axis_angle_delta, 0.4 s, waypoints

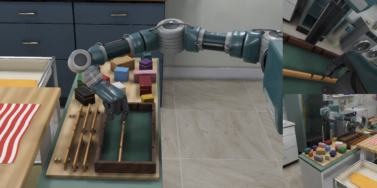R 560 -136 890, -9 6 -99, -93 36 10, 21, tips 15 29 124, 23 65 126, 6 65 126, -10 40 62, -22 38 57. Base. Camera 443 1108 1647, 3 -88 -47, -100 -3 1

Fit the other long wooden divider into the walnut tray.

position: 3.6 0.9 0.2; rotation: -0.01 0.00 -1.00 40.0; gripper: 2.1; thumb: 0.0 -0.1 0.0; index: 0.0 0.0 -0.1; middle: 0.0 0.0 -0.1; ring: 0.0 0.0 0.1; little: 0.0 0.0 0.1
base: 0.0 -0.1 0.1
